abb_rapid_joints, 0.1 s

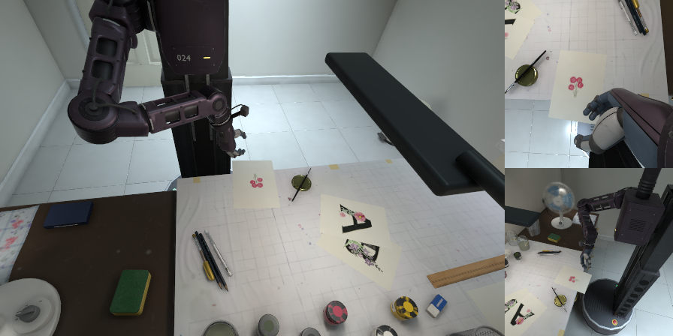R joints 67 14 -106 127 -128 69 -22, 236 125 112, -48 62 -61, 60 -27 -75, 33, tips 13 17 104, 20 62 105, 5 63 105, -8 34 55, -17 33 50. Torso joints 683. Camera 816 5 650, -65 18 -74, 19 98 8
MoveAbsJ [67.2,13.9,-105.9,126.8,-128.3,69.3,-22.3], vmax, fine, tool0;
g_MoveTo 32.8;
Set_thumb [12.7,17.2,104.2];
Set_index [19.7,62.4,105.2];
Set_middle [5.2,62.8,104.9];
Set_ring [-8.0,34.1,55.1];
Set_little [-17.4,32.6,50.0];
Set_torso [683.4];

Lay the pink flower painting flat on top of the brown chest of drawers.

MoveAbsJ [61.8,20.7,-105.3,127.6,-132.1,63.6,-18.9], vmax, fine, tool0;
g_MoveTo 35.0;
Set_thumb [12.8,15.5,104.4];
Set_index [19.7,63.3,105.3];
Set_middle [5.2,63.3,105.1];
Set_little [-17.2,32.7,50.2];
